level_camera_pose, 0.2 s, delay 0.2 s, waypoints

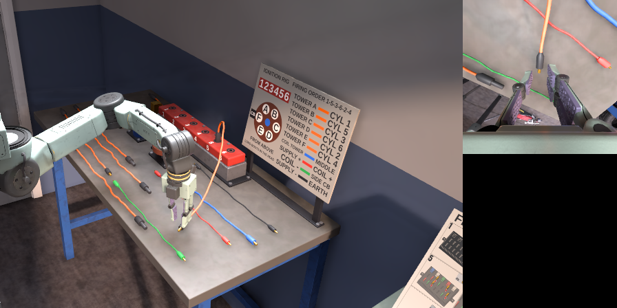R -91 853 1108, 3 100 7, 92 0 -38, 27. Base. Camera 909, 3 50 87, 100 -7 0
R477713527503600507592500462027 B500500500

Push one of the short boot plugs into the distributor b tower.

R477714527503600506592499462027
